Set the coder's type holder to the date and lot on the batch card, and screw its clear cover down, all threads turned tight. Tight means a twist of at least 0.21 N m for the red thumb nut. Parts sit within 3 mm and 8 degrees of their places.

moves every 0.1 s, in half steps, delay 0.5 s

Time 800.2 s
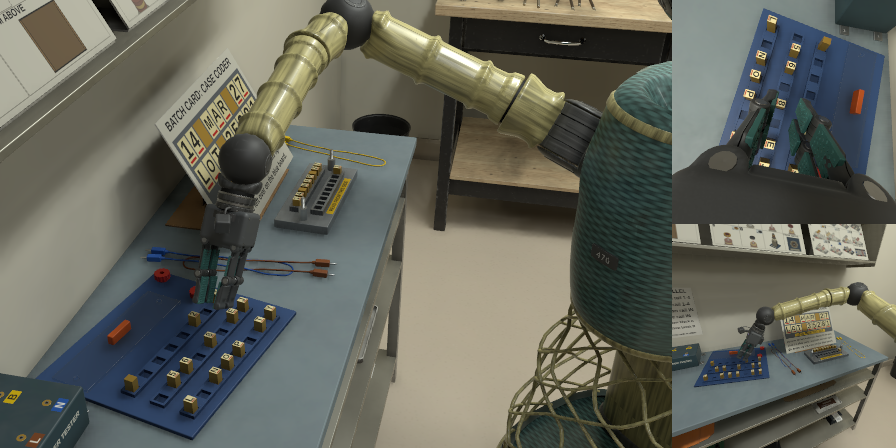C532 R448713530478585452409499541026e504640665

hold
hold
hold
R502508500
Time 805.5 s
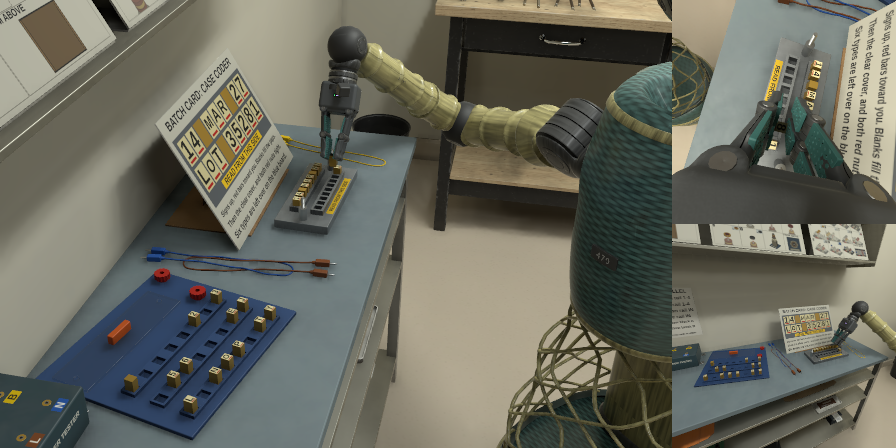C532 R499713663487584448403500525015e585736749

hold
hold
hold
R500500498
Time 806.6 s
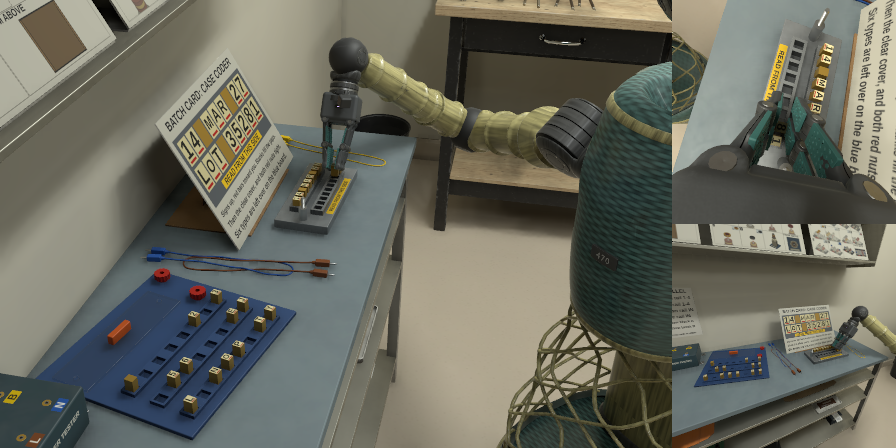C532 R499718664486584448403500525015e588738749

R500508498
hold
hold
R500500500
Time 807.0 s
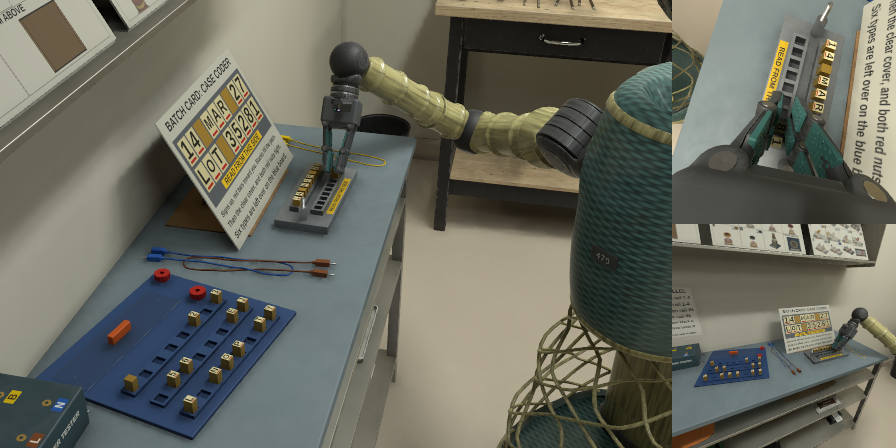C532 R499721664486584448403499525015e590739749

hold
hold
hold
hold
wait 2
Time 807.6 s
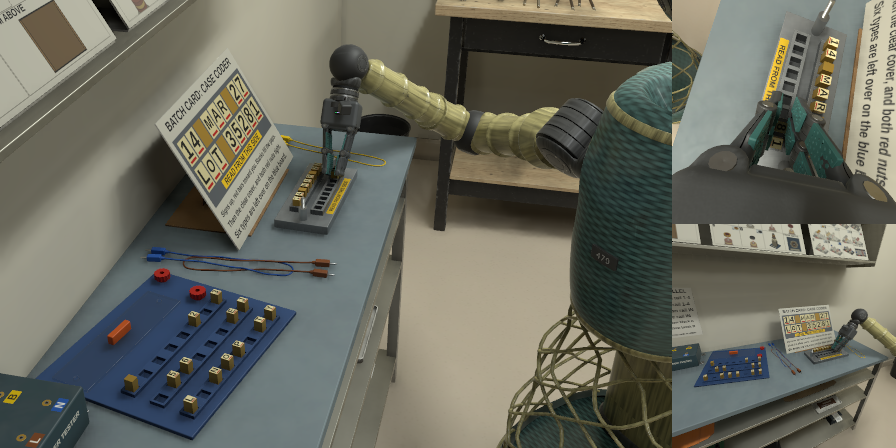C532 R499721664486584448403499525015e590739749

hold
R500500500500500500510
R500500500500500500508
hold
R502500498
hold
R500492498
R500482498
R500462494
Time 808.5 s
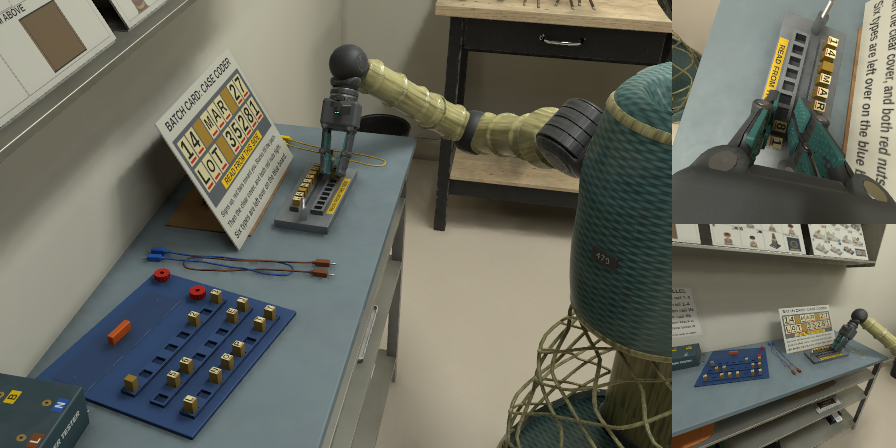C532 R499721664486584448403500525023e590739749

R496448488502500500503
R486452470
R476466448500500500500
R466482428
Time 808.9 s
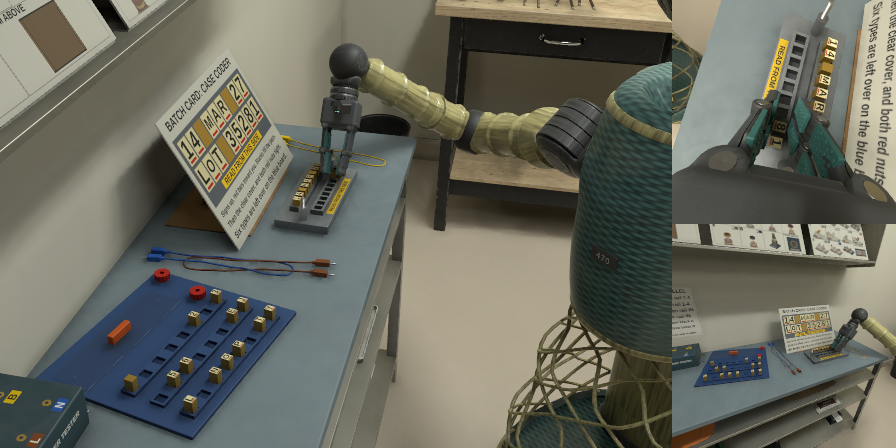C532 R499720664486584448403499525023e589739749

R458496416500502500500
R454500408500506500500
R454500404
R456502404498504502500
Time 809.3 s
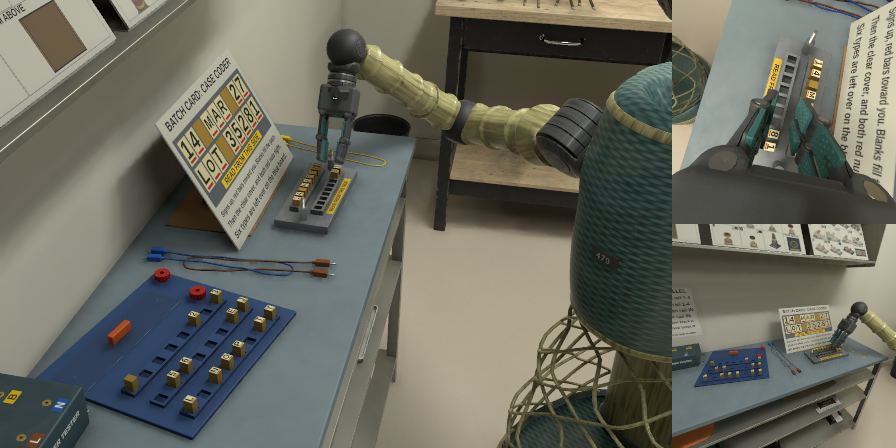C532 R496710657486585449403499525026e580730749

R456502406498506502500
R454500406498506502500
R454500404498506502500
R454500404
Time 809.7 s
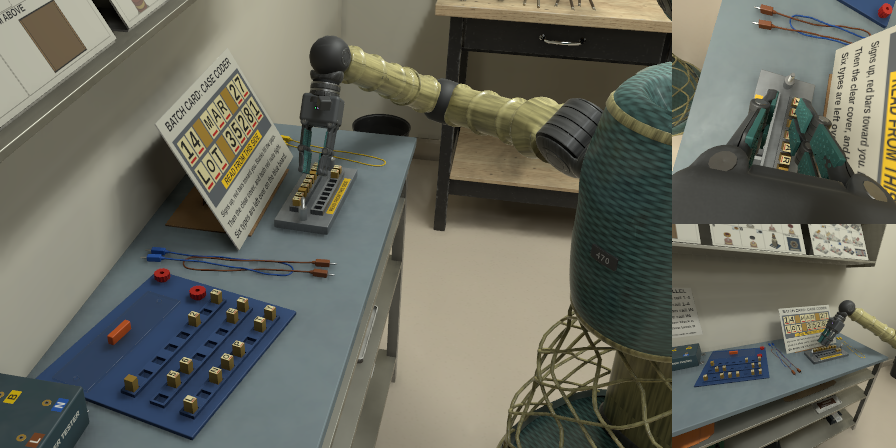C532 R486709638486585450404500527026e565713748

R454502406498504502500
R454502406500506502500
R454500406500506502500
R454500404498506502500
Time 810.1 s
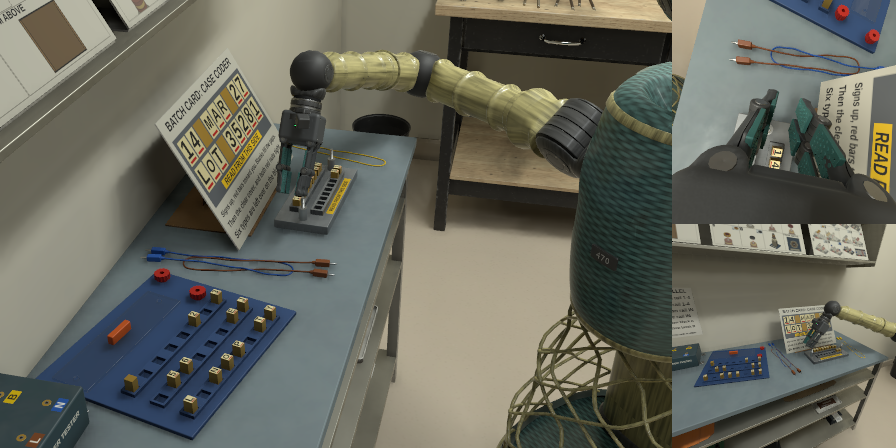C532 R476710617484585450405500531026e549692742

R454500404
R454502406498504502500
R454502404498506502500
R456500404498506500500
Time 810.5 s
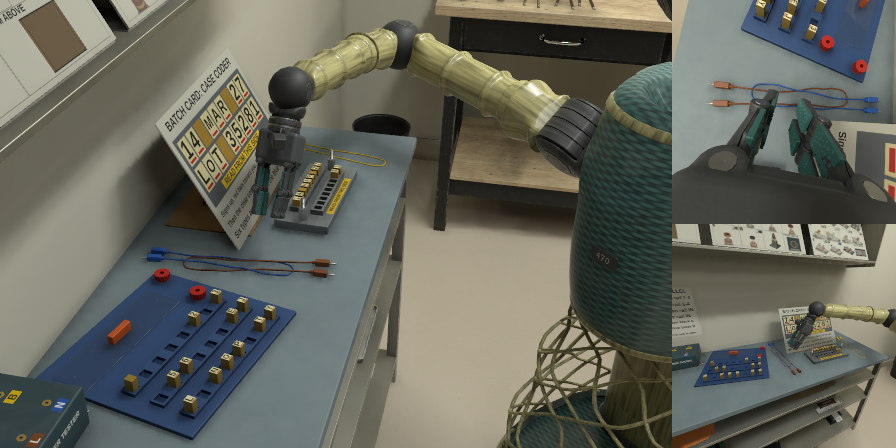C532 R466710596482585451406500534026e534669729

R454500404498506500500
R454502404
R454504406500504502500
R456508410500504502500
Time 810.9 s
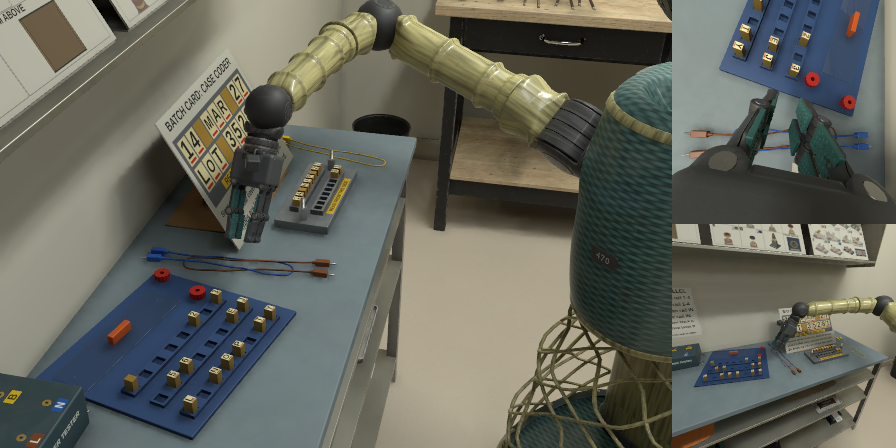C532 R455710575480585451407500538026e521653710

R460514416
R468522436
R476528454
R488526474
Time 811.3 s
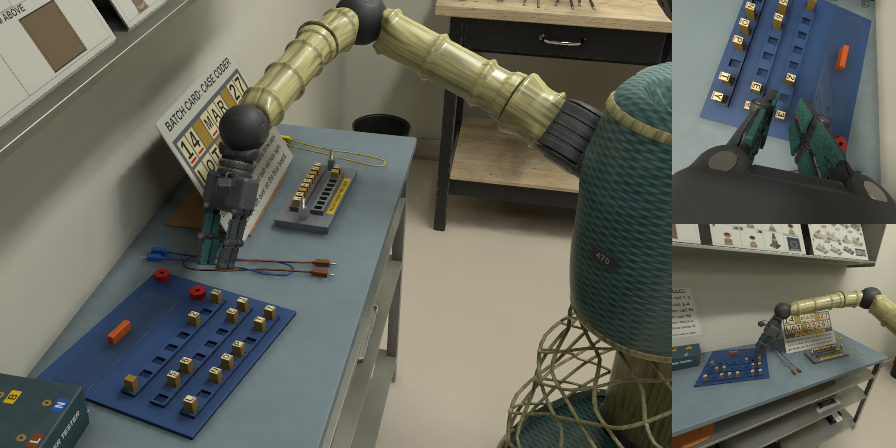C532 R445711555479585452409500541026e511644688

R496520490
R500512500
hold
hold
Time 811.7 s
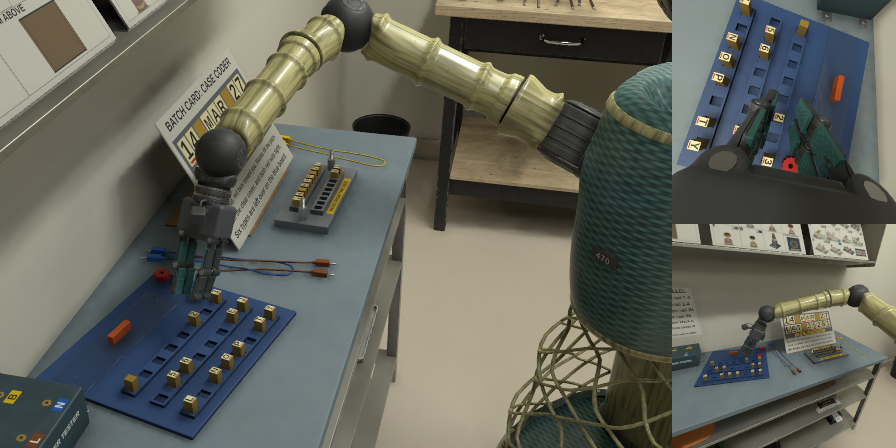C532 R438715540478585452409500541026e505643672

hold
hold
R502508500
R502518500500502500500
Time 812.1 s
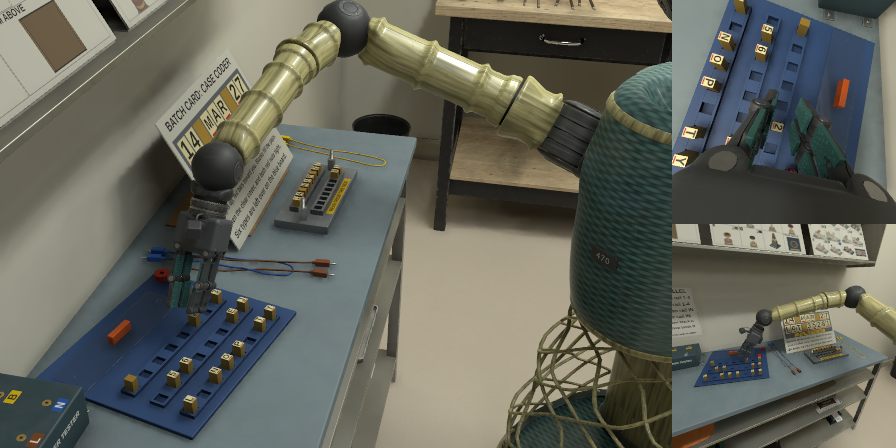C532 R437718539478585452409500541026e504644670

R502524500
R502524498
R502518498
R500510500
hold
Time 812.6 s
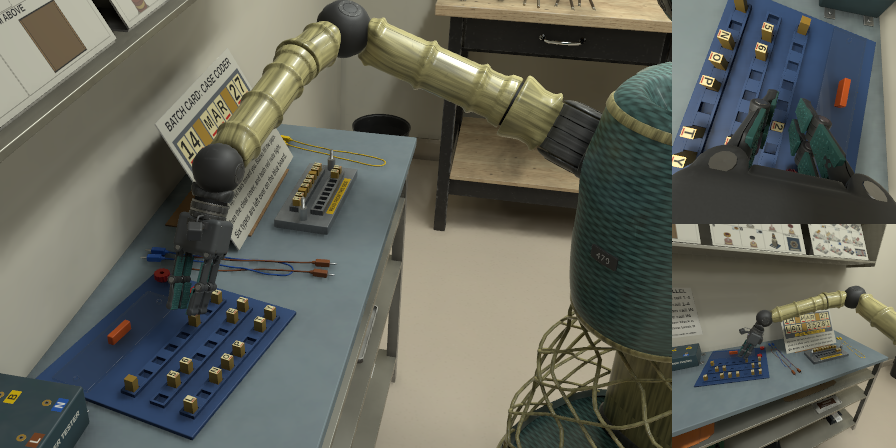C532 R438720539477585452409500542026e504645670

hold
R502500498500500502483
hold
hold
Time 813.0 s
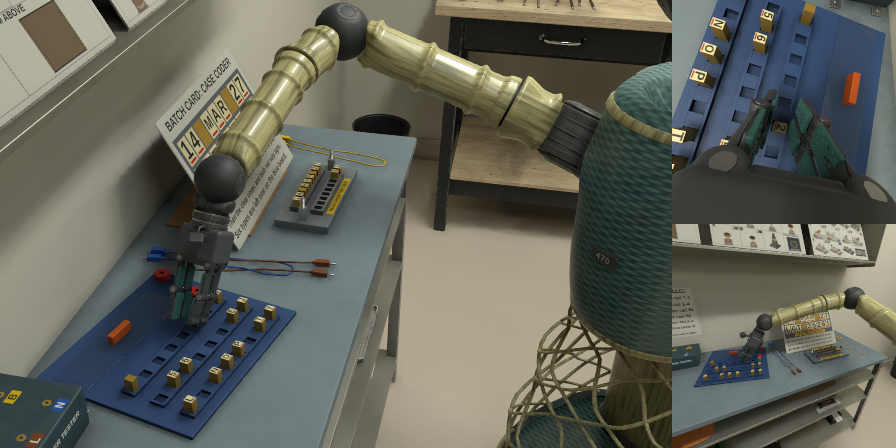C532 R438724539477585452409500542026e503646670

hold
R500496500
R500490500500500500493
R502480500
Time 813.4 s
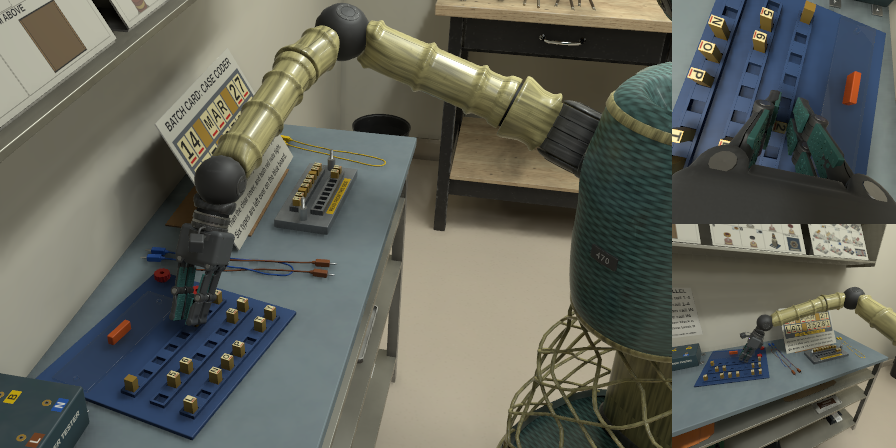C532 R438724539477585452409499542015e503646670

R502462502
R504448506
R512440522
R522444540
R532460562500498500500
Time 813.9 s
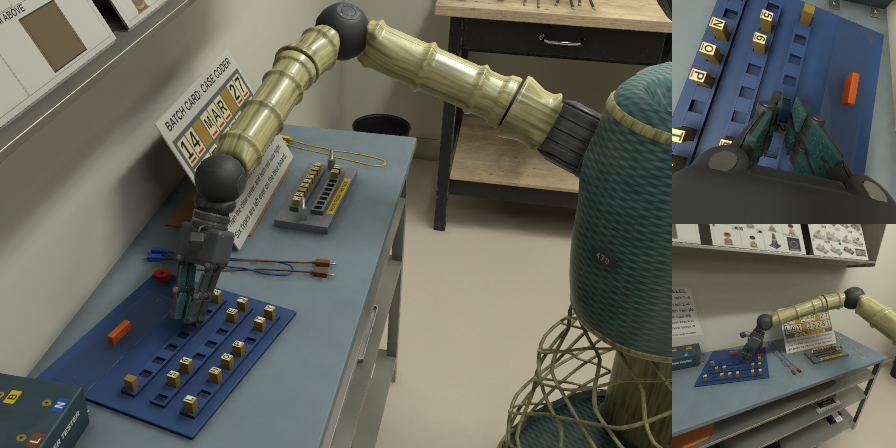C532 R438722539477584452409499542015e503645670

R540480578500496498500
R546490590500496498500
R548494596500496498500
R550496596502494498500
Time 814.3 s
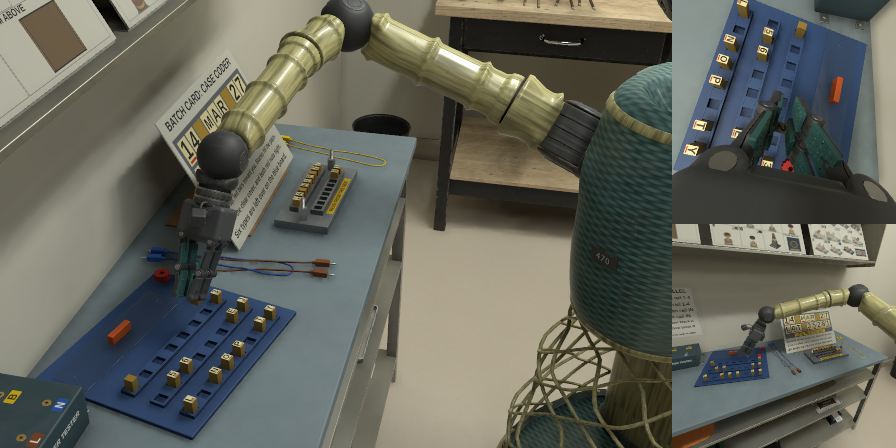C532 R440711544476584452409499542015e507642677

R550498596502494498500
R548496594502494498500
R548496594
R547498596502496500500
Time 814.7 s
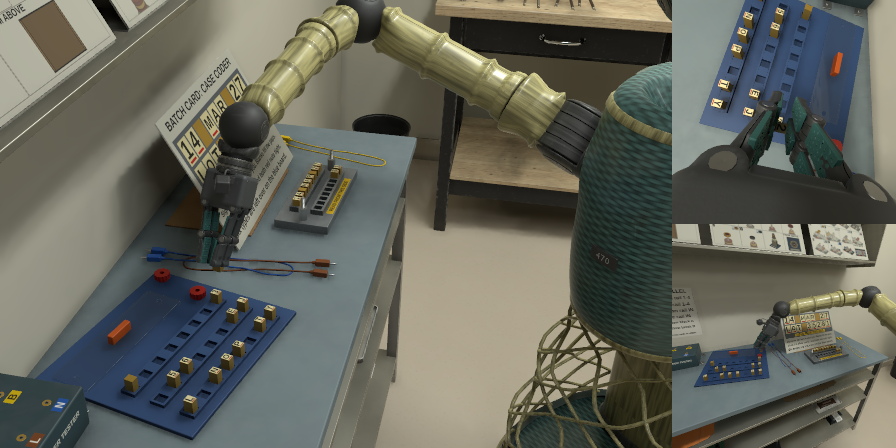C532 R450707563478584451408499540015e515646698

R550498596500494500500
R550498598500494498500
R550496596502494498500
R548496594
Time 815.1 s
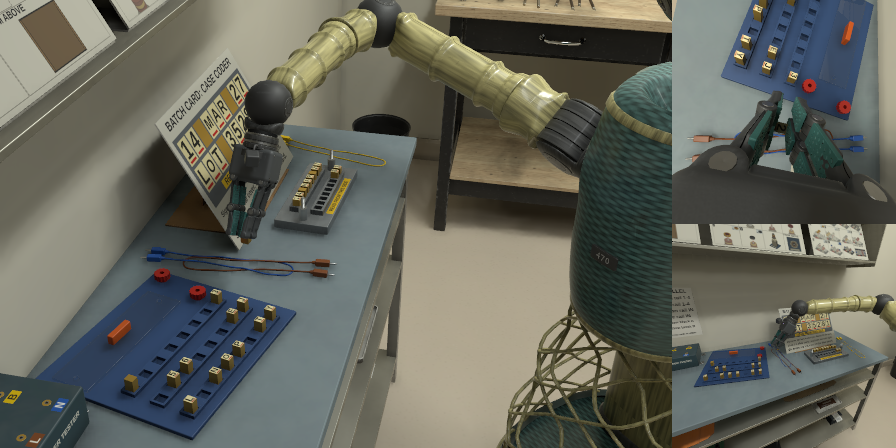C532 R460707584480584450407499537015e527658719

R548498596502496498500
R548498596502494498500
R550498594502494498500e566598532
R550496594502494498500e566592524
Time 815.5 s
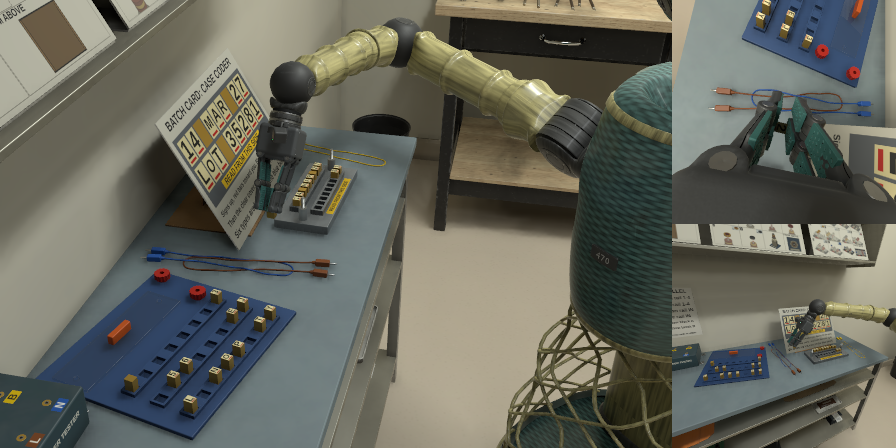C532 R471706605481584449406499533015e541679736

R550496596
R548500594502496498500
R548508594502494498500
R544518586
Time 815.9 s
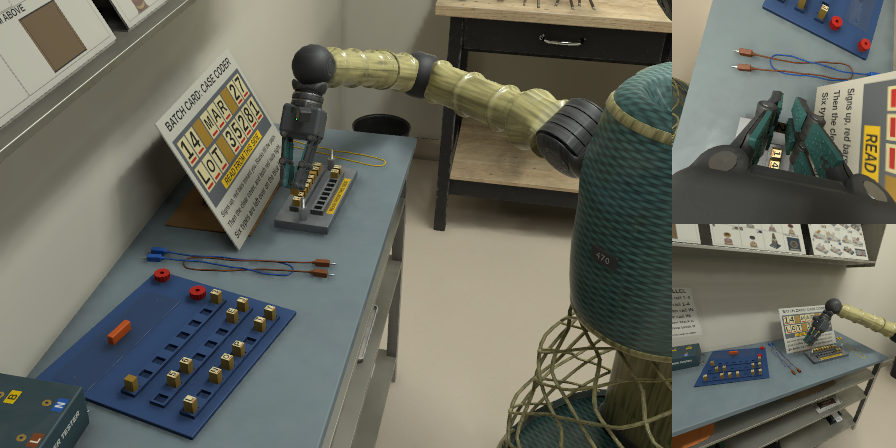C532 R482705626483584448404499529015e556703745

R536528570
R524538548
R516544526
R508536510
